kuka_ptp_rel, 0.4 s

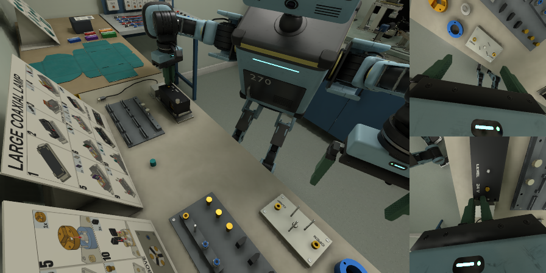R joints 141 81 -90 134 -75 101 155, 354 -351 939, 0 0 -100, 98 -19 0, 13. L joints 145 32 -93 64 103 -106 33, 618 273 1049, 0 0 -100, 0 -100 0, 110. Torso joints 324. Base. Camera 912 133 1349, -63 -34 -70, -52 85 6

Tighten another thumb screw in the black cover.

R: PTP_REL {A1 1.53, A2 -0.09, A3 -1.63, A4 0.10, A5 -0.05, A6 -0.27, A7 -32.43}
R: GRIP(28.2)
L: PTP_REL {A1 -0.06, A2 -0.09, A3 -0.03, A4 -0.09, A5 -0.02, A6 0.03, A7 -0.02}
